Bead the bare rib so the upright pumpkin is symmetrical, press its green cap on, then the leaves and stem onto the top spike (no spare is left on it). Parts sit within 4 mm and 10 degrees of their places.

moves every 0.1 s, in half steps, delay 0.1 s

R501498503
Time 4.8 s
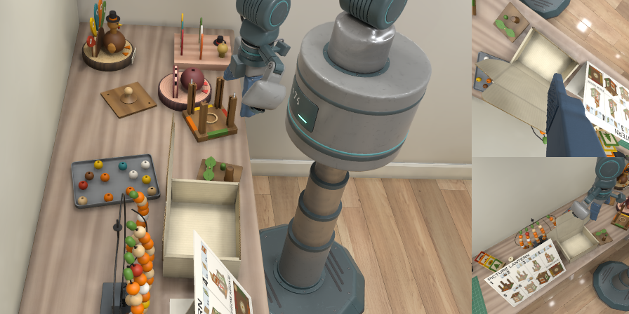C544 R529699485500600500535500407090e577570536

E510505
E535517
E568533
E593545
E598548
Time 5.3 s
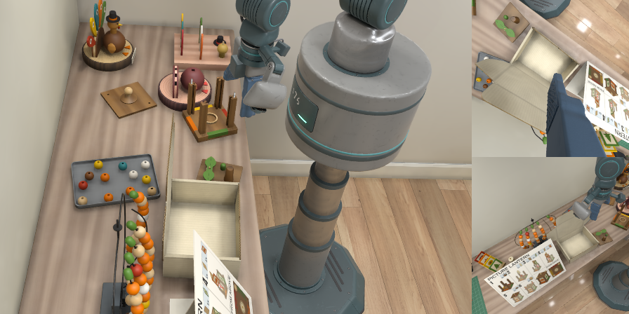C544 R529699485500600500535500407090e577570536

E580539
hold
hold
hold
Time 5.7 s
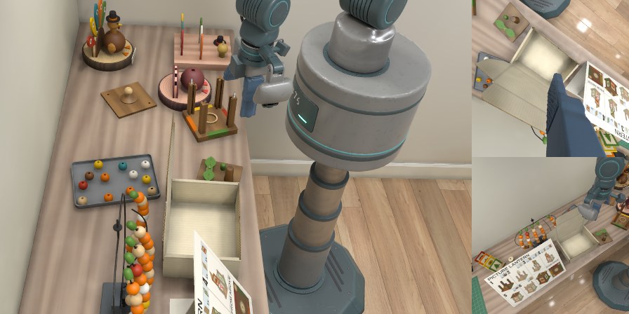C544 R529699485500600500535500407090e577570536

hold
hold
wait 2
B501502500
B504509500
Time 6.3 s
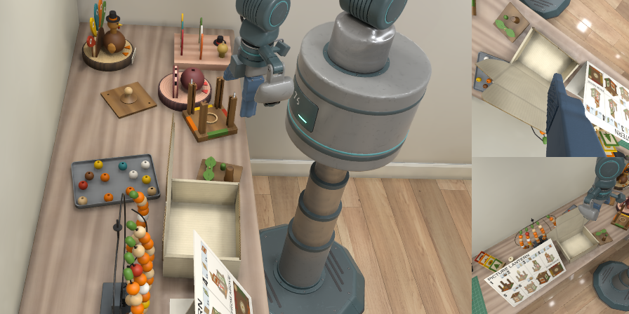C544 R529699485500600500535500407090e577570536

B508520500
B512532500
B517543500
B521552500
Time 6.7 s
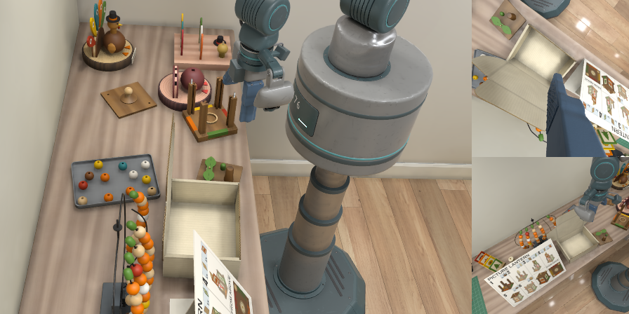C544 R529699479500600500535500406090e577570528

B523559500
B525564499
B526567499
B526567500
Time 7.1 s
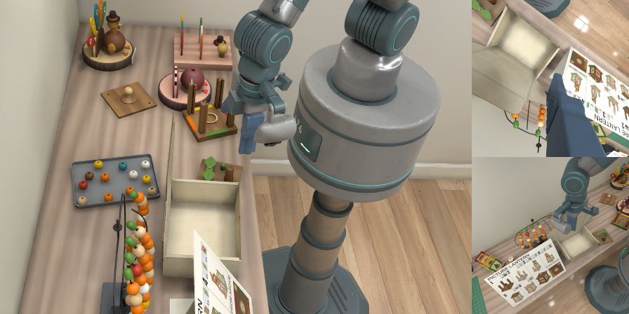C544 R528699454500600500535500406090e576570504

B525564500
B523559500
B521553500
B517544500
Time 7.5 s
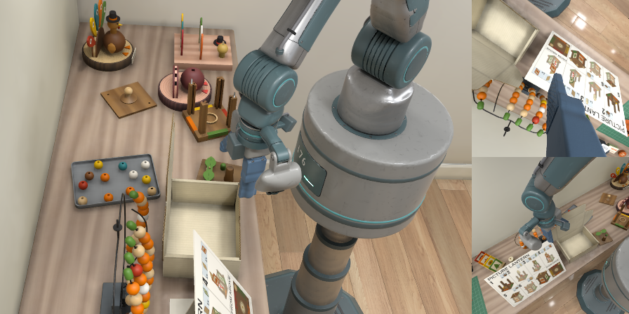C544 R528699426500600500535500406090e576570477

B514534500
B509522500
B504511500
hold
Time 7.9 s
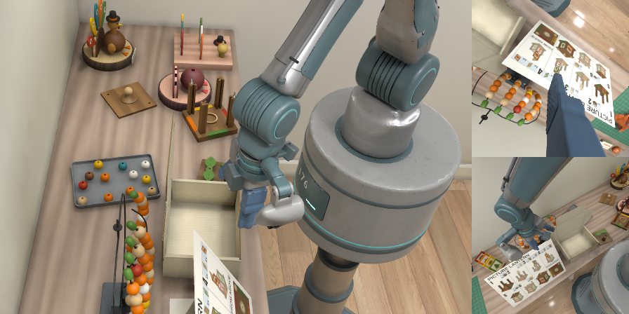C544 R528699410500600500535500406090e576570461

hold
hold
hold
R483496528500512496460
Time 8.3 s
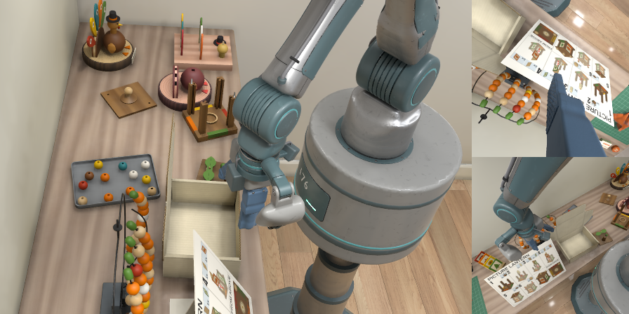C544 R528699410500600500535500406090e576570460

R464490563497524490460
R448488590494534485460
R444490594494536486460
R446494592495538487479
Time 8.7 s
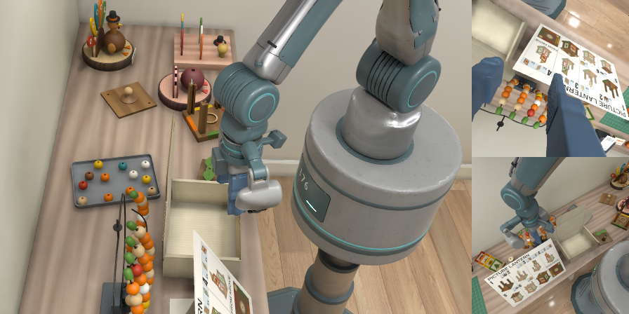C544 R522698419505600498522497403050e573570465

R447494591496538485500
R449496593495538485500
R447496594496536486500
R447496594496536486500
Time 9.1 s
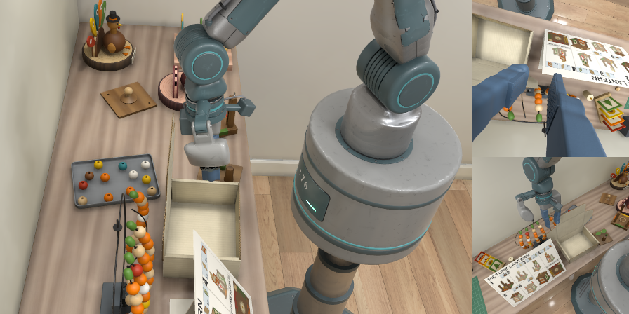C544 R510697438515598491495492400029e566571472

R448498593495536486500
R448500595494538487500
R449500595495538487500
R448500594496538487500
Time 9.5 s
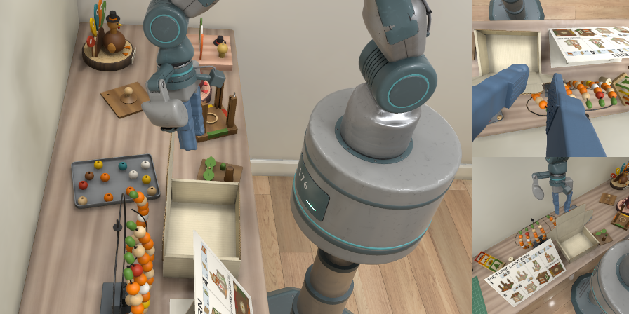C544 R499697456521596482469489405029e557574480

R449502593495536487500
R450506594493536488500
R450508595492536488500
R451510594493538488500
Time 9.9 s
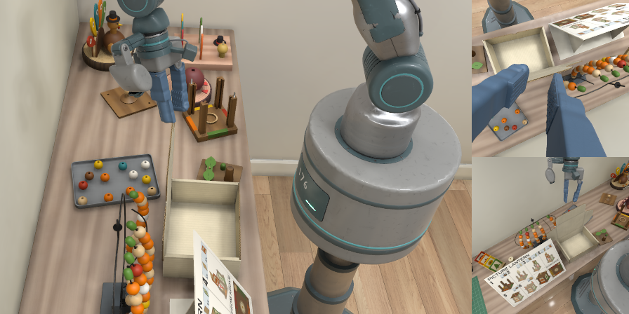C544 R488698475525593471445489417029e547579490

R452514593494538487500
R452518591493536488500
R455524590491536490500
R456530586490536490500
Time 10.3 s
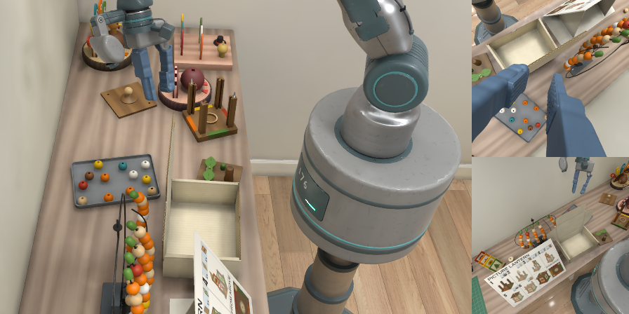C544 R478701494524588460425491435029e537588503

R460538581491538489500
R463546577490538490500
R467554571489538491500
R471564566486538492500
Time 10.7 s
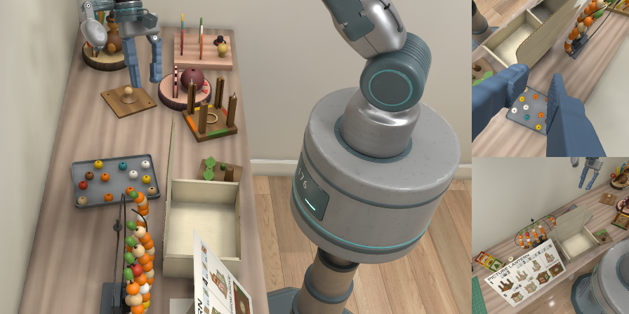C544 R469708511519583448410494457029e529600517

R475570561486538492500
R477576556488538493500
R479578550488536492500
R483578543487536493500
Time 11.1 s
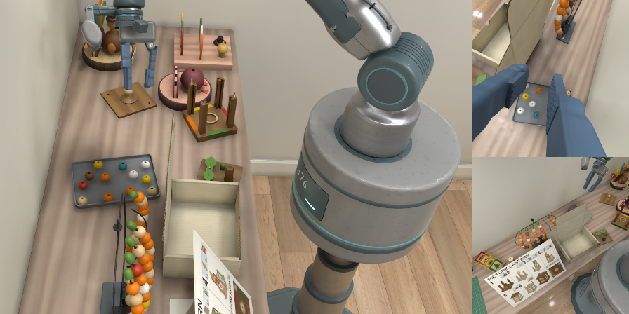C544 R462722524509577436402497482029e524615530

R487574537487534494500
R490562528488528497500
R496546518490520498500
R499524508496512498500
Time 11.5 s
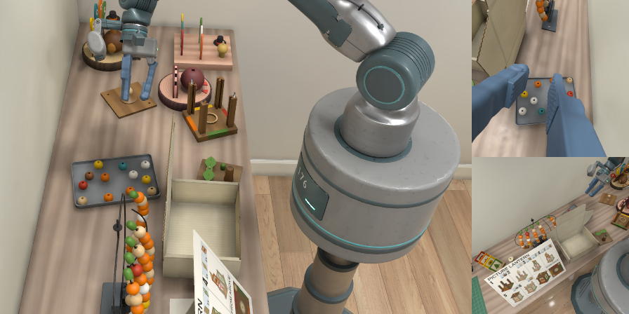C544 R459739533496569428400501506029e522633541

hold
hold
hold
hold
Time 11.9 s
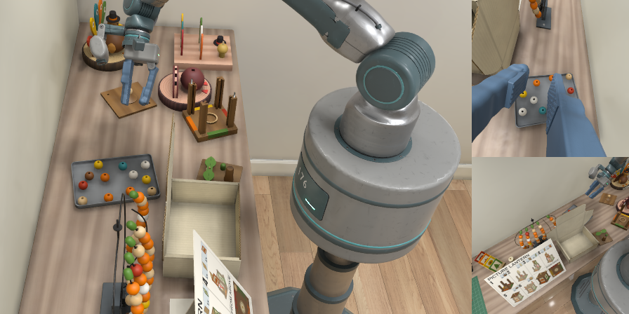C544 R458741534494568427401502510029e522633542

hold
R504496497
R506494497
hold
hold
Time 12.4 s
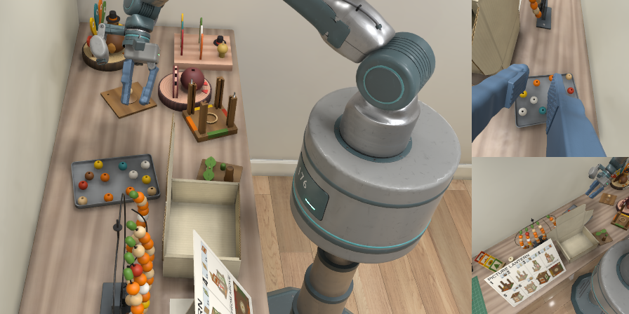C544 R459741533494568427401502510029e522633541

hold
R485522492498516502500
R464548485499532504500
R452568479499542504500
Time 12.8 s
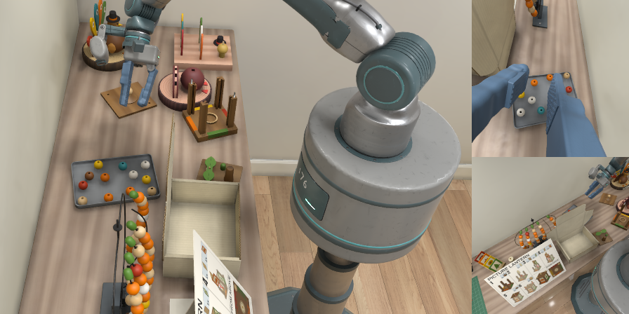C544 R457743533489568427401502516029e522633542

R447572481501542504500
R446578480501544504500
R444580480501544504500
R445586481503544503500
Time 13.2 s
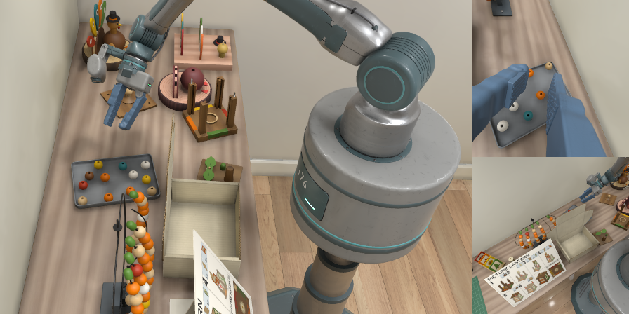C544 R445759529467567434410499544029e519640541

R445590482505544504500
R444592483505542504500
R447588484505540504500
R456576487504534502500
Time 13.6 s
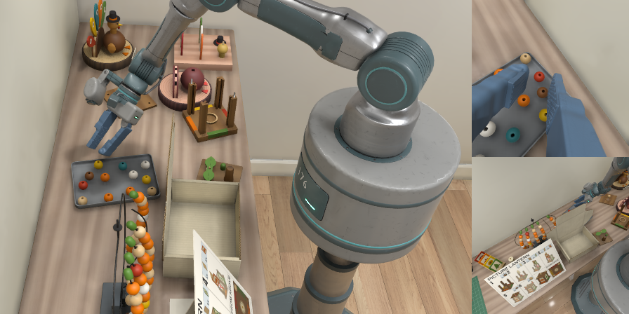C544 R434777525449567447426497567029e513652537

R469562490504528502500
R483546494
R494536497501508501500
R501520499
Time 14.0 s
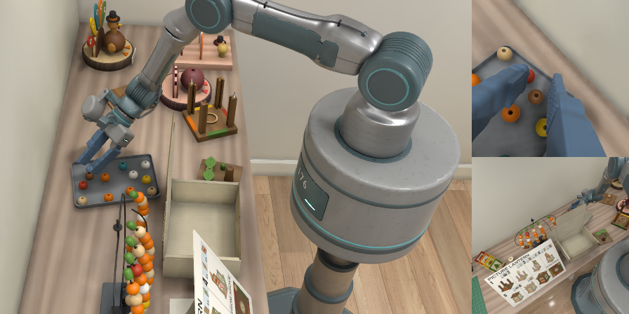C544 R428789524441568456437495578029e510662532

hold
hold
hold
hold
R498516499
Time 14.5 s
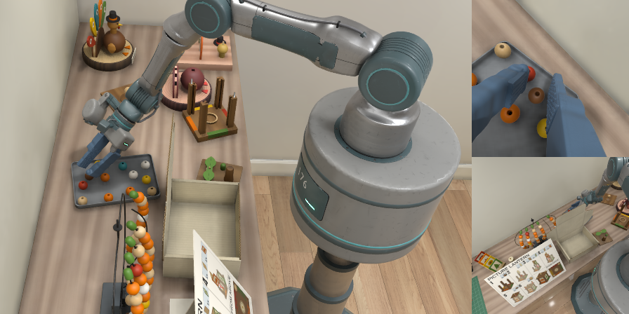C544 R428791524440568457438495578029e510665532

R497532497
R498538496
R500524497
R503510500
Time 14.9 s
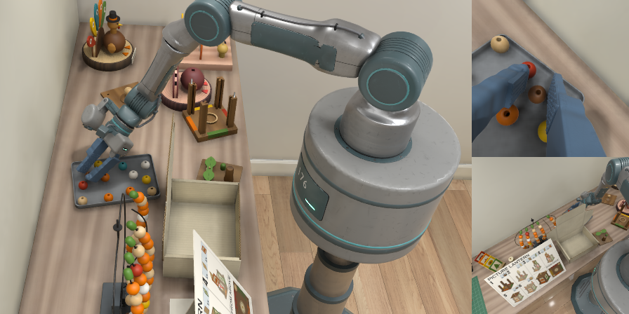C544 R427796523441568457438495578029e510671531

R503500500
hold
hold
R501496498500500500471
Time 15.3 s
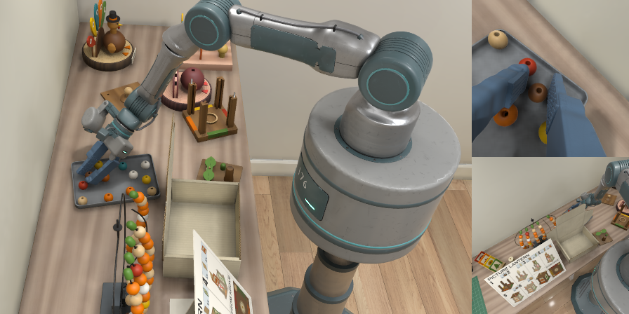C544 R427798524440568457438495578029e510673531

hold
hold
R504498498
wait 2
R503470500
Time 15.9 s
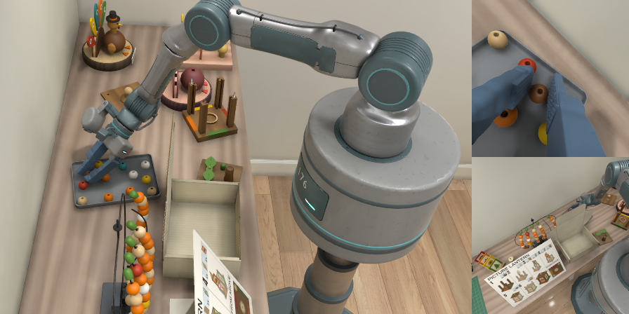C544 R427798523440568457438495578023e510673531

R504442495501498498500
R509412481500490497500
R519404461500480494500
R526400445498472493500
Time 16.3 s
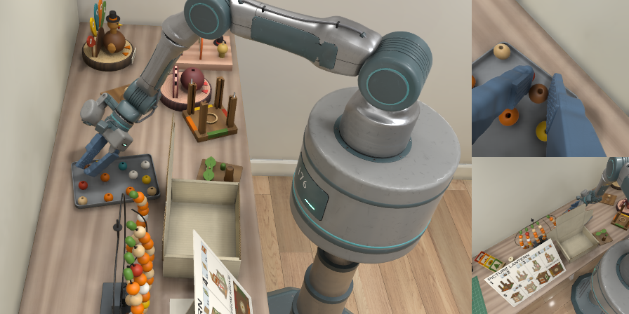C544 R427789522442568456436495577023e509663531

R532400431497468492500
R538404424496466490500
R540406419496464490500
R542410416497462487500
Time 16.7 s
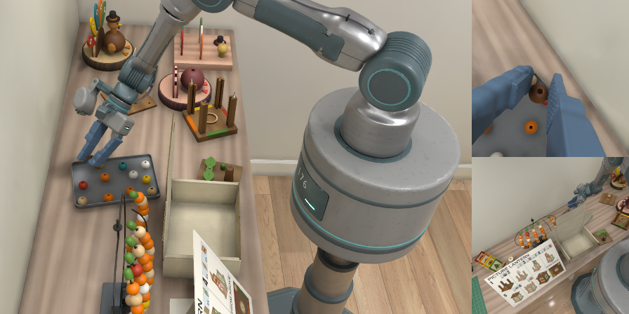C544 R433770510455571445423500563023e510644526

R543412414497462487500
R544414413498462487500
R545416411497464488500
R545416411498464485500
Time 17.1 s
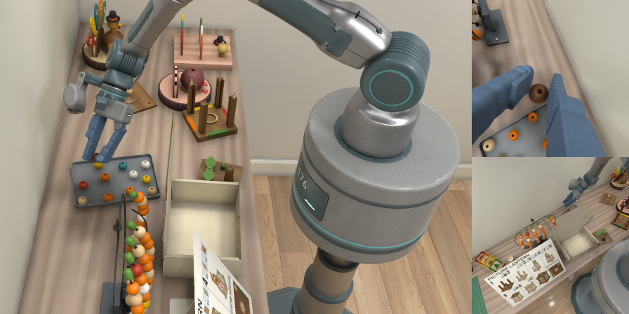C544 R441753494475573436410507543023e511630518

R545418410499464485500
R544418409499462485500
R545422410499462483500
R545424409500464483500
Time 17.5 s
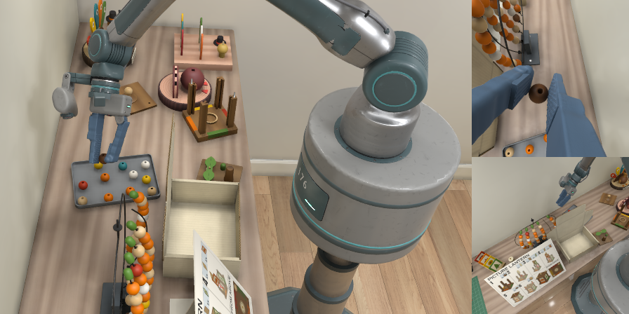C544 R450738477498574433403516520023e513619507

R546426407500464483500
R547430403501462483500
R547436401501462483500
R546450399502462481500
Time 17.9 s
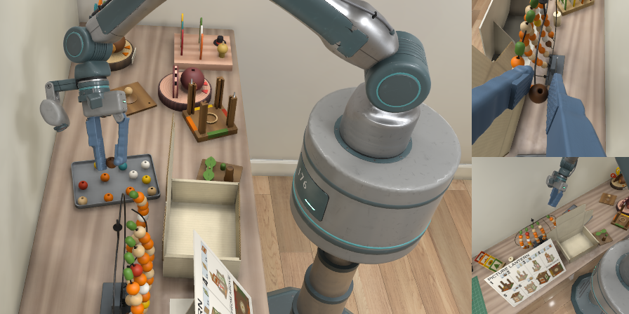C544 R458723459523574437404527496023e514613495

R545462399502464481500
R540488407501466482500
R532510417502468482500
R519526440501476484500
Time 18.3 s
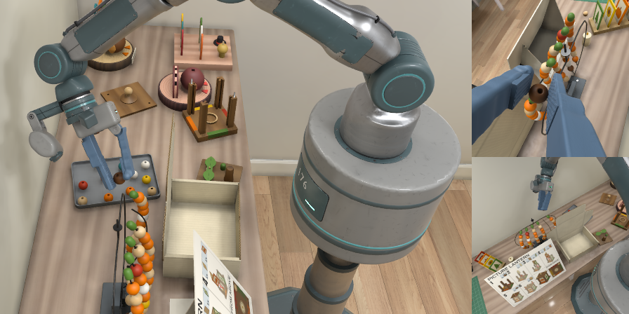C544 R467716439547571447412539473023e513615480

R508530461501484488500
R507526488500492494500
R510520500
R508508504
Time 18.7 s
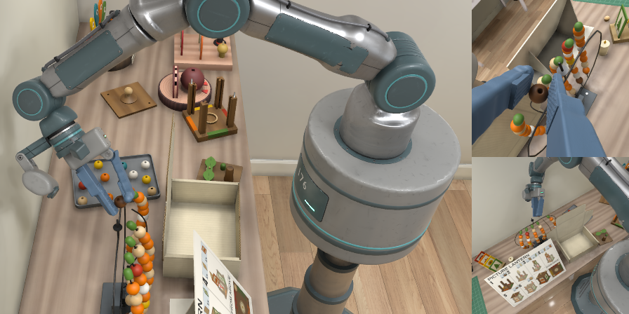C544 R469722430560566455420547463023e508626473

hold
R502498500
hold
hold
R508504504
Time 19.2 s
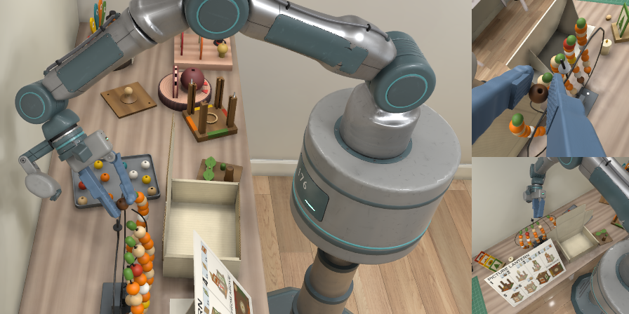C544 R469724431560566455420547463023e508626473

R512510506
R516516508
R516516506
R514514506
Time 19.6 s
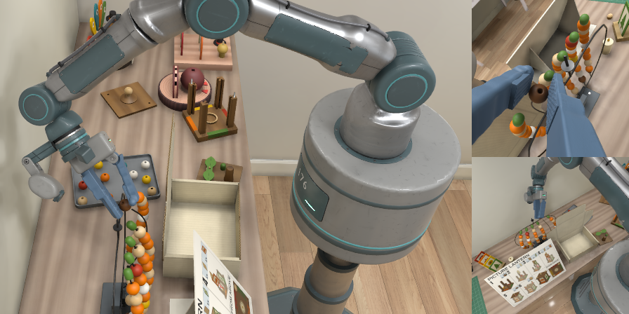C544 R471726432560566455420547462023e508626473

R510510504
R508510504
R508510504
R508506504
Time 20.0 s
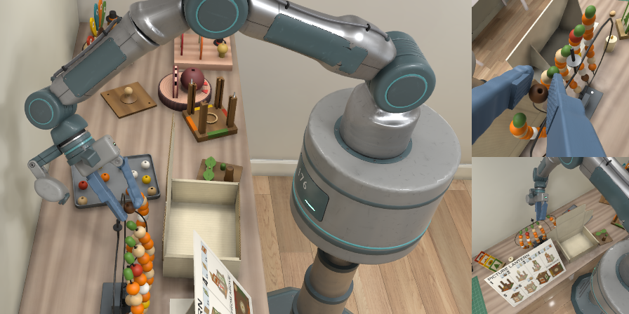C544 R473729433560566455420547463023e508627474

hold
hold
hold
R502498498500500500510
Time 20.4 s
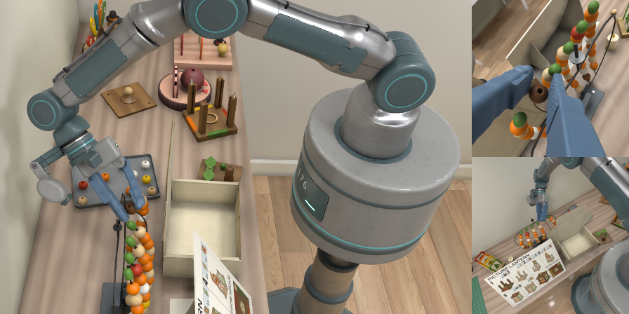C544 R473730434560566455420547463023e507627474

R502498498500500500506
hold
hold
hold
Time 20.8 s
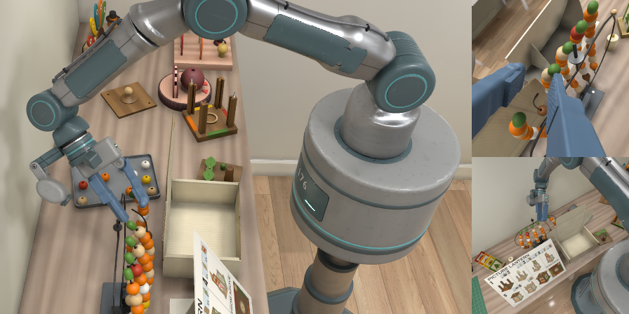C544 R473730433560566455420547463030e507627474

hold
hold
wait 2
R498476490
R491452482500502502500
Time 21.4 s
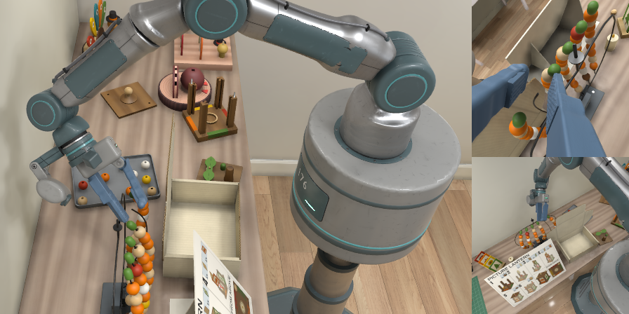C544 R473730433560566455420547463029e507627474

R482438495498512508500
R477442521496524514500
R472456555495534516500
R473472576495536518500
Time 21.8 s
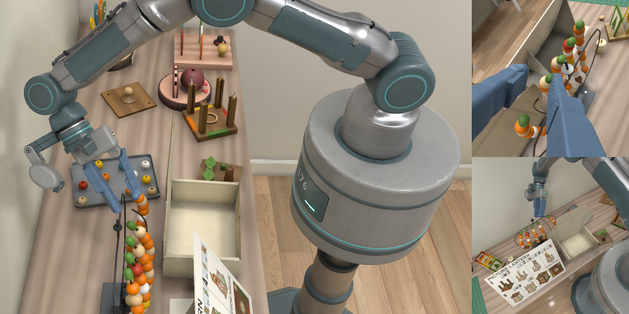C544 R470720433553568450415543468029e511619476

R475494593496536517500
R478506598497536519500
R482516605497536517500
R485520608498536519500
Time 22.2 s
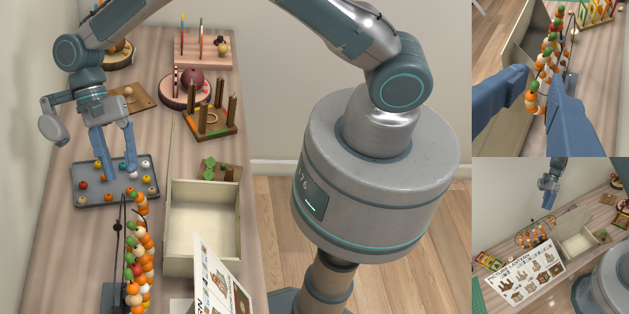C544 R464718450530571437406531490029e516609490

R487528609498536517500
R486532608501538516500
R486538608501538516500
R489540609502536516500
